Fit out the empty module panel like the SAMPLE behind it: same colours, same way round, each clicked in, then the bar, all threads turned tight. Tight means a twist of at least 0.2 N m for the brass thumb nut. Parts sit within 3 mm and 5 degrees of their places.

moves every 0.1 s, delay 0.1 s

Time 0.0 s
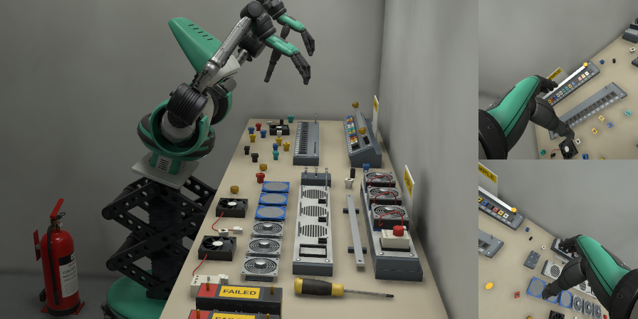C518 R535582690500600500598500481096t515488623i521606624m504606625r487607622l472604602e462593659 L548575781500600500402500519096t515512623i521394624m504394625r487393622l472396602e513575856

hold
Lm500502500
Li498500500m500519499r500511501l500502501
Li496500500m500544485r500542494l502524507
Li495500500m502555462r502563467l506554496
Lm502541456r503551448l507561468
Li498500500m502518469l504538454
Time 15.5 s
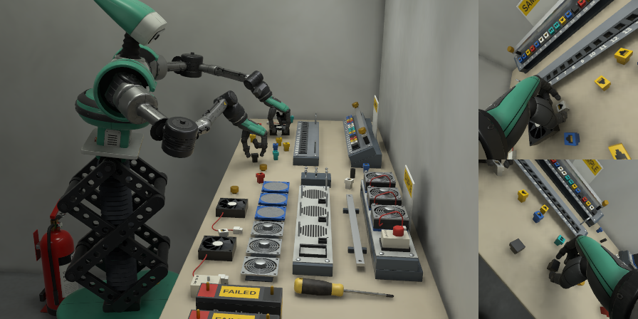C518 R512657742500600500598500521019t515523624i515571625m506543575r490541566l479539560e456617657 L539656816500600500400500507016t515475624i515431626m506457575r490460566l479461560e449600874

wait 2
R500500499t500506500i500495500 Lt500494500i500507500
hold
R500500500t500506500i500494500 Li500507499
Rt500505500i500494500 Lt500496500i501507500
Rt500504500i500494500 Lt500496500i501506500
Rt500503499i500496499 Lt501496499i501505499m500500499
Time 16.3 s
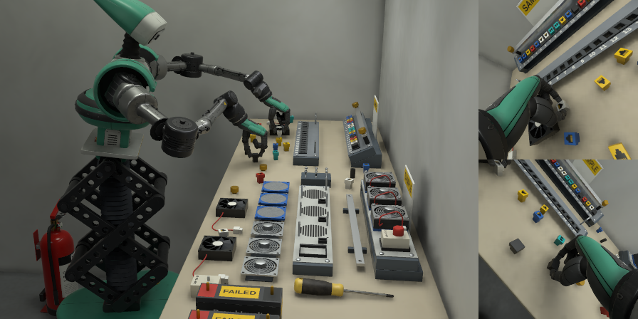C518 R512657742500600500598500521010t515529625i515565626m506543574r490541566l479539560e456617657 L539656816500600500400500507007t515470625i515439626m506457575r490460566l479461560e449600874

Rt501510497i501490497m500500498r500500498l500500498 Lt502489496i502511495m500500497r500500498l500500498
Rt502518494i503483494m500500497r500500497l501500497 Lt502481493i503518492r500500497
R500498500t502520493i503481493m500500497 L500498500t502480493m500500497l501500497
R500494500t502521493i503480493m500500497r500500497l501501497 L499493500i503518493m500500497r500500497
R501487501500501499500m500500497r500500497 L499485499500502500500m500500497r500500497l501499498
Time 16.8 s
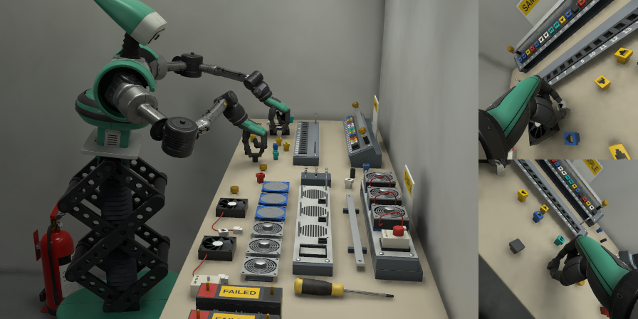C518 R512656742500600500598500521007t515531624i515563625m506543572r490541563l479539557e456616657 L539656816500600500400500507005t515469624i516440625m506456571r490460563l479461557e449600874

R503481503m500500497l500500498e507492504 L500479496500507500500m500500497l500500498
R508475506500504500500m500500497r500500497l500500498e513491510 L501475492500515500500m500500497r500500497l500500498
R515469511500507501500e521491519 L502474487500524500500
R524468517500510500500m500500497r500501497l500501498 L502476483500533500500m500500497r499499497l500499498
R532472523500513500500 L502477480499540500500e509495492
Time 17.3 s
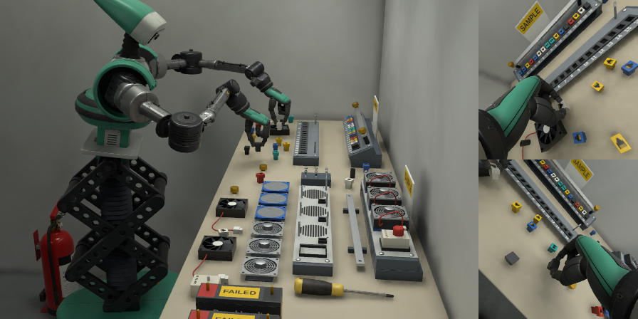C518 R517644745500600500599500513007t515531624i515563625m506544568r490540559l479540553e464613665 L539644812500600501406500533005t515469624i516440625m506456567r491460559l479460554e450596873

R536479526500515500500m500500497r500501498l500501498 L502481478499543500500m500500497l500499498
R535486525500515500500 L502484477500544499500r500499498l500499498
R528493520500512500500m500501498r499501498l500501499 L502491477500544500500
R520497514500509499500 L502494477500544500500m500499499r500499499l500499499
R512500508500505499500 L502498477500543500500
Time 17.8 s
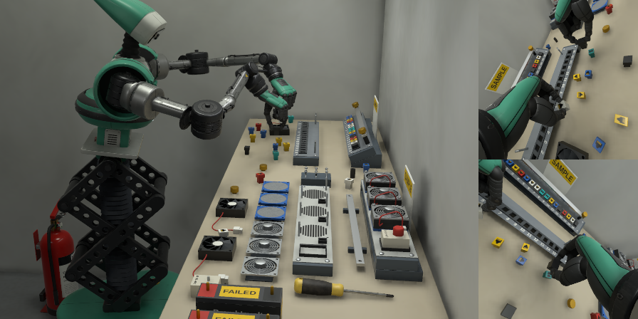C518 R534636757499600500599501490008t515531624i515563625m506544564r490542556l478541551e476609684 L540636801500600500455500589005t515469624i516440625m506456564r490458556l478459551e460597861

R505500503 L501499479500540499500
L501500483500532499500
L501500489500522500500
L500499494500513500500
L500499498
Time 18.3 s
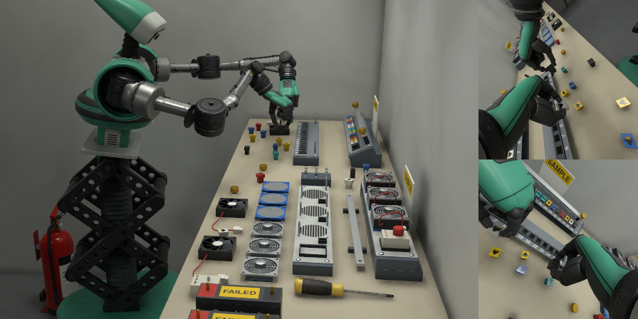C518 R536636758500600500599500487008t515531624i515563625m506545564r490542556l478542551e476609686 L540636792500600499511501599005t515469624i516440625m506455563r490458556l478458551e470597843

hold
R500499500
hold
Lt503481494r500499500 B502501500
B507502501
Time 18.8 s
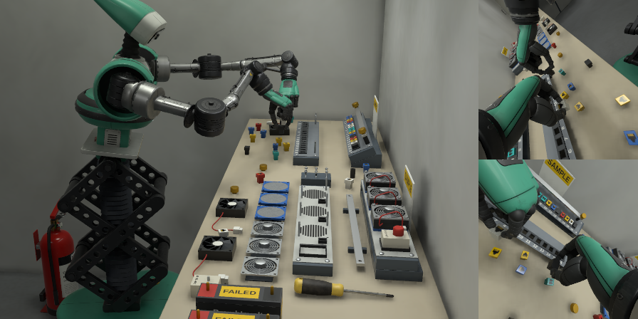C518 R536636758500600500599500487008t515531624i515563625m506545564r490542556l478542551e476609686 L541636792500600499513501599006t515469624i516440625m506455563r490458556l478458551e470597843

B515505501
B523507502
B528509502
B531510502
B531511502
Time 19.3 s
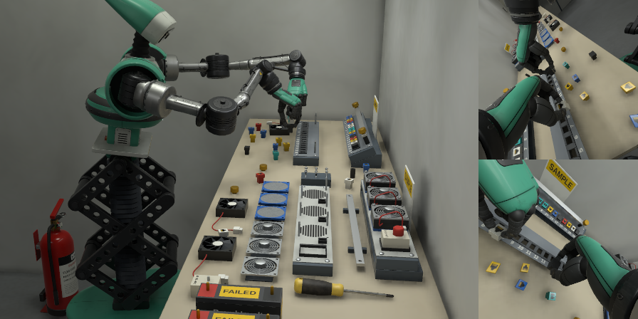C518 R548636764500600500599500487008t515531624i515563625m506545564r490542556l478542551e488609691 L552636797500600499512501599005t515469624i516440625m506455563r490457556l478458551e481597848

B529510502
B524508502
B518506501
B511503501
hold
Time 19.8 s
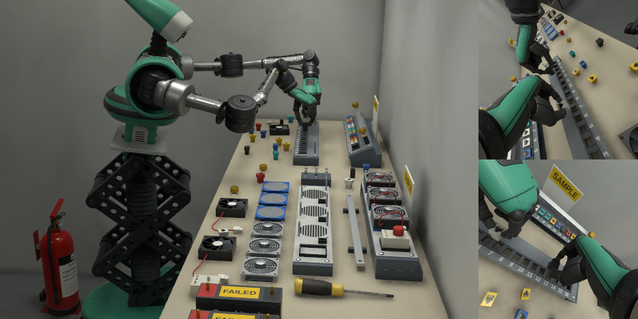C518 R559637770500600500599500488008t515531624i515563625m506545564r490542556l478542551e500609696 L564636803500600499512501599005t515469624i516440625m506455563r490457556l478458551e492597853

hold
hold
hold
hold
hold
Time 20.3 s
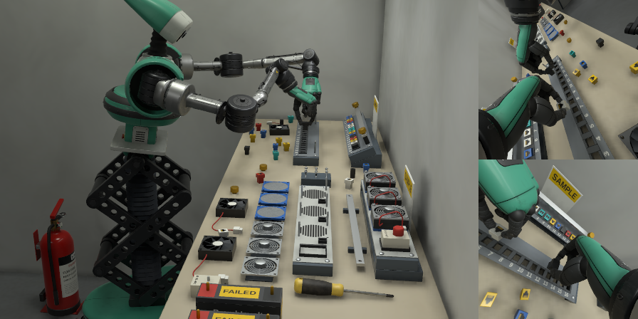C518 R559636770500600500599500488008t515531624i515563625m506545564r490542556l478542551e500609696 L563636803500600499512501599005t515469624i516440625m506455563r490457556l478458551e491597853

hold
hold
R498504500 L498503499
R497509500 L497508499
R497512499 L497512500
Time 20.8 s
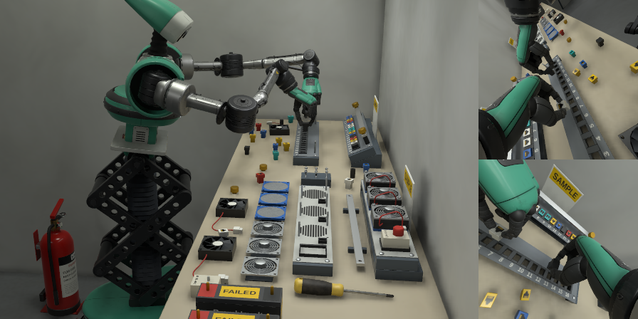C518 R558638769500600500599500488008t515531624i515563625m506545564r490542556l478542551e500610696 L562638803500600500512500599005t515469624i516440625m506455563r490457556l478458551e491598854

R497512499 L497511500
R496512499500501500500 L497510499500501500500
R496510500 L497509499
R498506500 L498506499
Lt503481493
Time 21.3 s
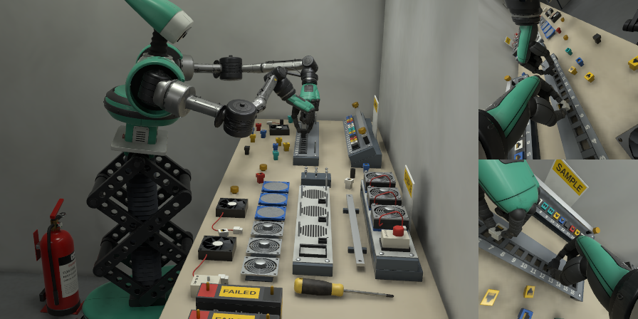C518 R557644769500600500599500487008t515531624i515563625m506545564r490542556l478542551e499613695 L561643802500600500513500599005t515469624i516440625m506455563r490457556l478458551e490601855

hold
hold
R500502500 L500502500500499499500
R500505500500500499500 L500505500500498498500
R500508500 L500508500
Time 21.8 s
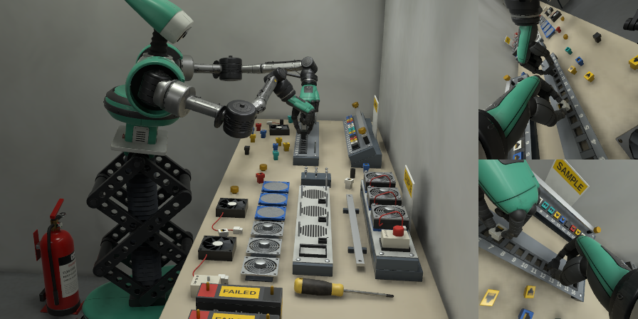C518 R557645769500600500599500487008t515531624i515563625m506545564r490542556l478542551e498614695 L561644802501600500511500599005t516468624i516440625m506455563r490457556l478458551e490602856

R499509500501499499500 L500508500499499499500
R500508500 L500507500
R500507499 L500506500
R500507500 L500506500
R499506500 L500505500
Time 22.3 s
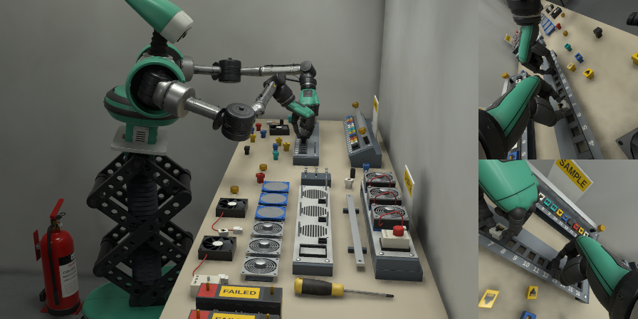C518 R557649769501600501599499488008t515531624i515563625m506545564r490542556l478542551e497616694 L561648802502600499511501599005t516468624i516440625m506455563r490457556l478458551e489604857

L500503500
hold
R500501500
hold
Rt502523491i504476490r500501500 Lt503477492i503522491
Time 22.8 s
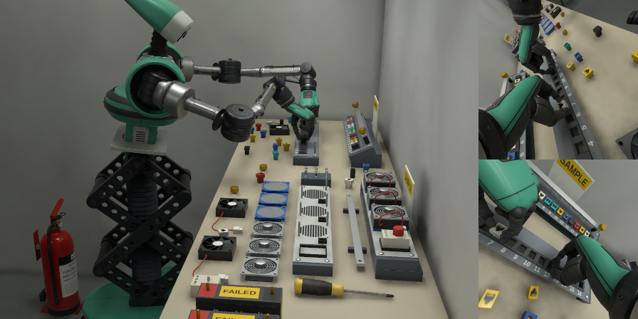C518 R557650769502600501599499488008t515531624i515563625m506545564r490542556l478542551e497616694 L561649802502600499511501599005t516468624i516440625m506455563r490457556l478458551e489604857

R499503500t504534485i507466483 L500503500t505466485i506532483
R499507500t504535484i507464482 L500506501t505465483i507533482
R499511500t504535484m500500499 L500510501t505465483i507534482
R499514500i507464481 L500514501
R499517500 L500517500
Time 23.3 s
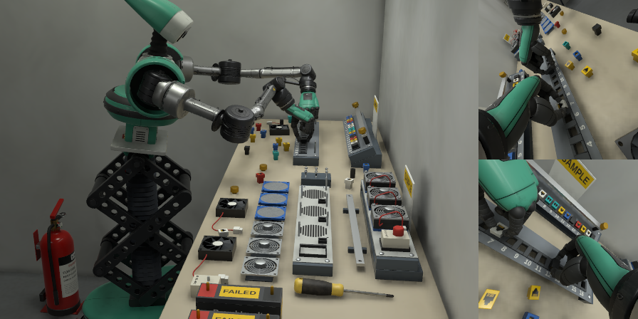C518 R557652769502600501599498488007t514532624i516563625m506545563r490543556l478542551e497617693 L561651802503600498511501599004t516467623i516440625m506455563r490457556l478458551e489605857

R500521500e498505500 L500521500
R500519500t505535483e499503500 L500518501501500501500
R500519500499500502500 L500517501t504465484i507535481
hold
hold
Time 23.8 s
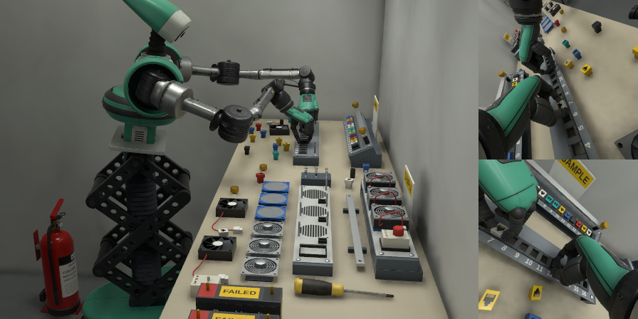C518 R557653769504600501599496488007t514532624i516563625m506545563r490543556l478542551e497617693 L561652802504600498510502599004t515468623i516441625m506455563r490457556l478458551e489606856

R500509500t502519494i503481493 L501508501t502481494i503519493
R500500500t500500501i500499500 L501500501t501500500i500501500
R500494500t500499500i500501500 L501495500t500501500i500499500
R500487498t500498500 L499490500t500501500i500499500e500492503
R502479491500501500500t500499499i500501500 L497484499500496500500t499502499i500499499
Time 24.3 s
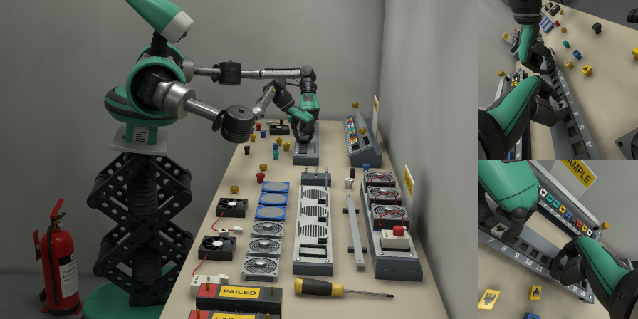C518 R557651769501600500599499488011t514529624i516566626m506545563r490543556l478542551e497616693 L562651802502600499510501599008t515470624i515438626m506455563r490457556l478458551e489605857

R504474482500503500500t500498500i500502500 L495481498500491500500i500499499
R508475469500505500500t501493500i500506500m500499504r500499502l501498502 L491485496500483500500t500508500i500492500m500500502r500501502l501502502
R512478457500507500500i500505500m500498507r500498506l501497503e493487476 L487490494500475500500t500507501i499492501m500501507r500502506l501502503
R516483447500508501500m500498508r500499505l500498505e489488471 L483495492500467500500m500500505r500501505l501502506
R517489442500509501500m500500506r500499503e486491470 L481498490500462500500m500501504r500501503
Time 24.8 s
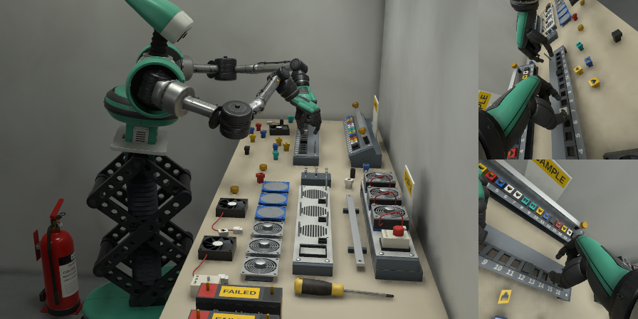C518 R562639751501600500598499478018t515523624i516571625m506543569r490541561l479539554e494611684 L556644800502600501475500597018t515477624i515430626m506456568r490459561l479460554e482603870

R517495439500509500500m500501505r500500502e484494471 L479499489499460501500i500499500m500500502r500500502l500501503
R517498438500509500500m500500502r500500502l501500502e483495473 L479500489499460501500m500500502r500500502l500500502
R518500437500509500500m500500502r500500502e483496476 L480500489499460501500m500500502r500500502l500500502
R518501438500509500500r500500502l501500502e484495479 L480500489499459500500m500500502r500500502
R518501438499510500500m500501501r500500502l500500502 L480500489499459500500m500500502r500500502l500500501
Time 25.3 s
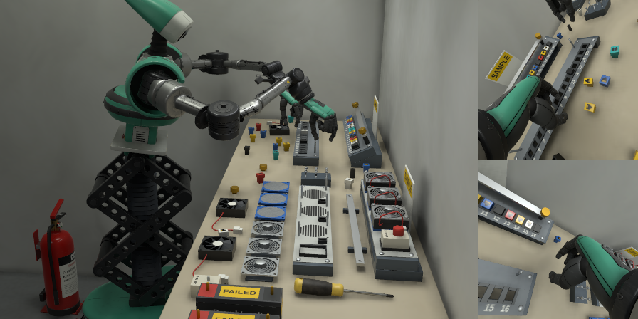C518 R570638722501600501593499464019t515523624i516571626m506543573r490541564l479539558e487608672 L547644796501600501421500562020t515478624i515429626m506456571r490459564l479461558e476598878

R517500438499510500500 L481499490499460500500m500500502
R517503439500509500500r500499501 L483500491499463501500m500500502r500501501
R517506440500509500500r500499501 L485500492499467501500m500500502r500501501
R516510444500509500500 L488500494500475501500
R515512451500508500500 L492500496500484501500
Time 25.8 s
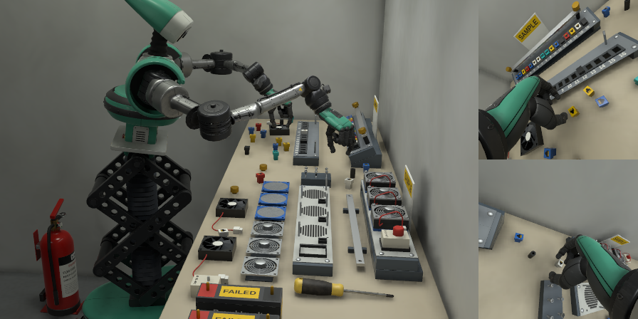C518 R579640687500600501585500447020t515523624i516571626m506544574r490540566l478539559e480607665 L537643791501600500400501498020t515478624i515429626m506457574r490460566l478461559e482597872

R511511464499506500500e498498498 L496500498500492500500
R507507478 Le502497497
R503503490
R500501497500501500500 L500500500
hold
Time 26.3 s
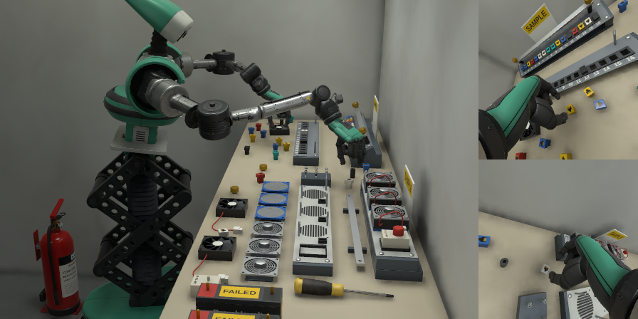C518 R582644675500600500582500443020t515523624i516571626m506544574r490540566l478539559e480606664 L536644790501600500400501491020t515478624i515429626m506457574r490460566l478461559e483597870

hold
hold
hold
R500504500 L500504501
R500510500 L500510501500501501500
R500517500500501499500 L500517501
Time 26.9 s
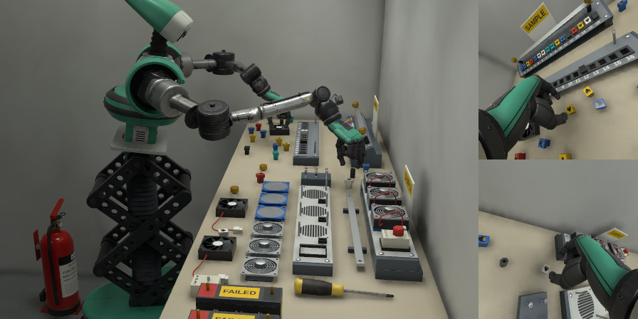C518 R582646675500600500582500442020t515523624i516571626m506544574r490540566l478539559e480607664 L536646790500600500400500492020t515478624i515429626m506457574r490460566l478461559e483598870

R500521500 L500521501500501500500
R499522500500501500500 L500521501500501500500
R499518500 L500518501500501500500
R499513500 L500513501
R500508500 L500508500
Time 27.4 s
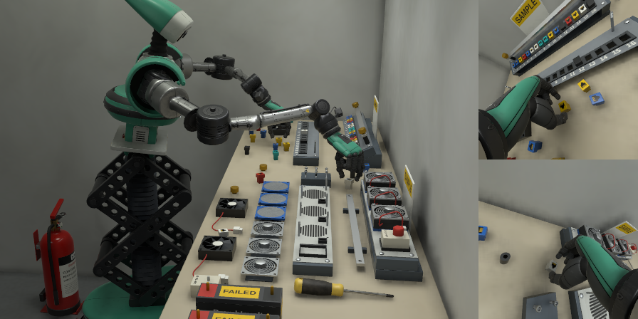C518 R582656675500600500581500441020t515523624i516571626m506544574r490540566l478539559e479610665 L536655791500600500400500494020t515478624i515429626m506457574r490460566l478461559e482602871

hold
R500501500 L500501500
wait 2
Rt500504501i499495500 Lt500495500i500506499
hold
Rt500504500i500495500 Li500506500
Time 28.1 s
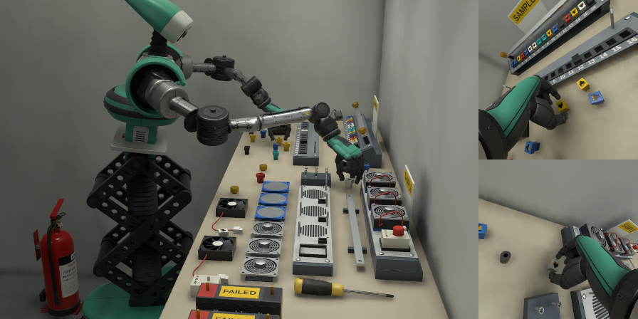C518 R582657676500600500581500441017t515524624i515569626m506544574r490540566l478539559e479610665 L536656791500600500400500493016t515475624i515432625m507457574r490460566l478461559e482603871

Rt500505500i501494500 Lt500496500i500504500
Rt500505500i501494500 Li500504500
Ri500494500 Lt500496500i500505500
Rt500504499i500495499 Lt501497499i501504499
Rt501512496i502488496m500500497r500501498l501500498 Lt501489497i502511496m500500498r500499498l501500498
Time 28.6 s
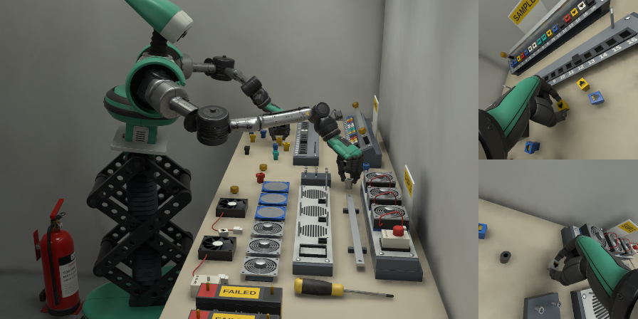C518 R582657676500600500581500441010t515528625i515563626m506544574r490540566l478539559e479610665 L536656791500600500400500493010t515472625i515436626m507457574r490460566l478461559e482603871

Rt502519493i503482493r500500497 Lt502482494i503518493m500500497r500500497
Rt502520493i503481493m500500497l501501497 Lt502481494m500500497l501499497
R500497500t502521493i503480492m500500497r500500497 L499497500t502481494i503518494m500500497r500500497
R499493500m500500497r500500497l501500498 L499493500m500500497r500500497l500500498
R499486502m500500497r500500497l500500498 L501487502m500500497r500500497l500500498e500491502
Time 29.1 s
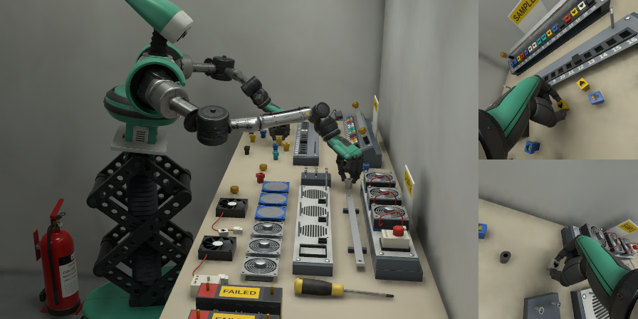C518 R582656675500600500581500441008t515530624i515562625m507544570r490540562l479540556e479610665 L536656791500600500400500493008t515470624i516438625m507456570r490460562l479460556e482602871

R499477506m500500497r500500497l500500498 L505480505500501500500m500500497r500500497l500500498
R497469515500498500500 L512474512500503500500
R495465527500497500500i503481493m500500497r500501497l500501498 L519471520500505500500m500500497r500499497l500499498
R494465538500496500500 L526470529500507500500
R492469547500495500500m500500497l500501498 L532470537500508500500m500500497l500499498
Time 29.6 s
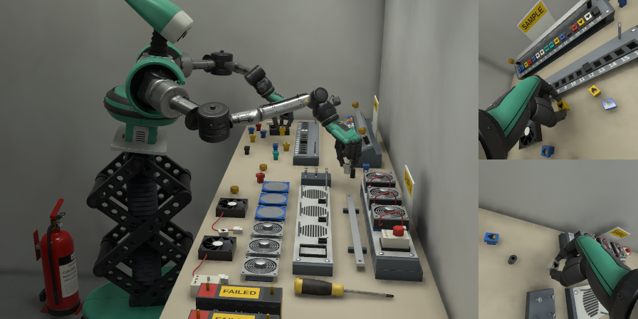C518 R581642683500600500582500443008t515529624i515561625m507544566r490541558l479540553e481607666 L542644797500600500400500499008t515470624i516438625m507456566r490459558l479460553e479596875

R491478553500494500500e514494512 L535471541500509500500m500499498r499499499
R491487557500494501500m500501498r500501499l500501499e515496515 L534471543500510500500
R491494559500493501500e516500518 L532471544500510499500
R490497561500493500500e516503521 L530471546500509499500m500499499r500499499l500499499
R489499562500493500500r499501499e517503524 L528471547500508500500
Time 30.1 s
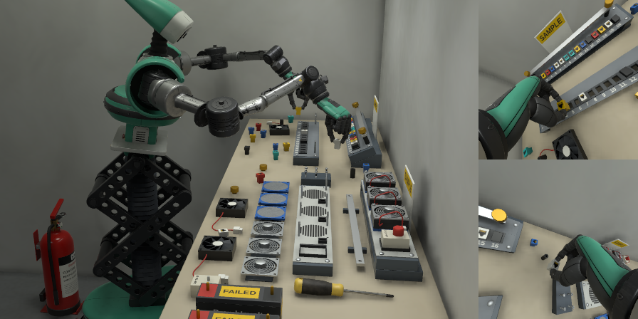C518 R577634712500600500588500453009t515529624i515561625m507545563r490542557l478542551e489606674 L560629818500600500401500516008t515470624i516438625m507455563r490458557l478459551e474592881

R490499562500493500500e518502528 L527470547500509500500
R490501562500493501500e518502531 L524473545500509499500
R490500562500494500500e517502533 L521475542500508499500
R489500562501494500500e516501535 L515481535501506500500
R490500562501493500500e514500537 L510486524501504500500
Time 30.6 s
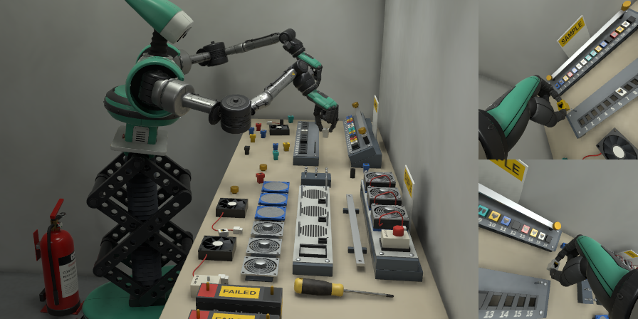C518 R572634745500600499593499464009t515529624i515561625m507545563r490542556l478542551e498607690 L574615842500600499405500530009t515470624i516438625m507455563r490458556l478458551e475588879

R490500561500493500500e513499540 L506491513
R490500561500493500500e511498542 L502496505500501499500
R490500562501493500500e509497543
R490499562501493500500
R490501561500493500500
